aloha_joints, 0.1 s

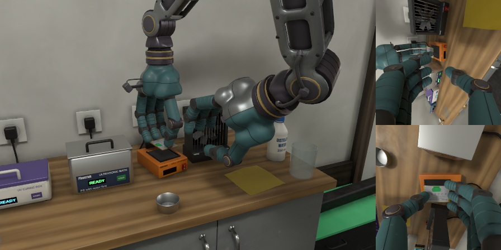R joints -7 61 -32 71 12 49 16, 818 -327 916, 0 1 -100, 84 -54 -1, 53, tips 0 -41 232, 37 29 234, 0 41 235, -37 41 235. L joints -18 57 10 133 12 -56 -33, 621 -201 989, 68 -44 -59, -49 32 -81, 39, tips 0 35 232, 37 -32 235, 0 -32 235, -37 -32 235. Torso joints 193. Camera 381 527 1295, 35 -87 -34, -93 -38 0
[-0.307, 0.997, 0.174, 2.317, 0.213, -0.983, -0.574, 0.19, 0.000, 0.035, 0.232, 0.037, -0.032, 0.235, 0.000, -0.032, 0.235, -0.037, -0.032, 0.235, -0.119, 1.073, -0.564, 1.246, 0.206, 0.848, 0.272, 0.26, 0.000, -0.041, 0.232, 0.037, 0.029, 0.234, 0.000, 0.041, 0.235, -0.037, 0.041, 0.235, 0.193]

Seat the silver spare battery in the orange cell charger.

[-0.307, 0.997, 0.174, 2.317, 0.213, -0.983, -0.574, 0.20, 0.000, 0.035, 0.232, 0.037, -0.033, 0.235, 0.000, -0.033, 0.235, -0.037, -0.033, 0.235, -0.113, 1.095, -0.563, 1.237, 0.206, 0.832, 0.276, 0.19, 0.000, -0.030, 0.229, 0.037, 0.029, 0.233, 0.000, 0.033, 0.233, -0.037, 0.033, 0.233, 0.193]
